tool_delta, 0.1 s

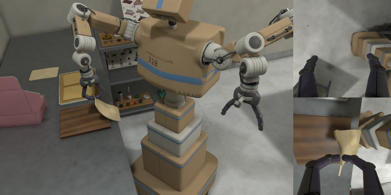R -305 782 1046, 9 100 3, 96 -10 25, 0, tips 0 -9 131, 0 7 132. L 323 689 743, 0 100 0, -77 0 64, 126, tips 0 75 146, 0 -74 147. Base. Camera 904, -4 60 80, 100 6 0

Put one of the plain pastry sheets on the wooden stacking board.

R500454496504500500500t500508495i500487492 L500500500500500500500 B500500500
